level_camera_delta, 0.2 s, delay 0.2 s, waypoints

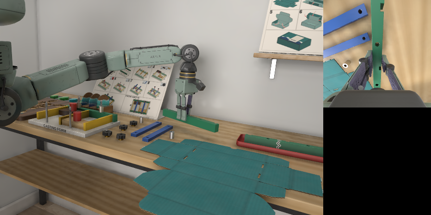R 108 258 1042, 0 100 0, 74 0 67, 21. Base. Camera 1173, 1 22 98, 100 -6 0

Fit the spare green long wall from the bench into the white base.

R418453491500500500479 B500501500
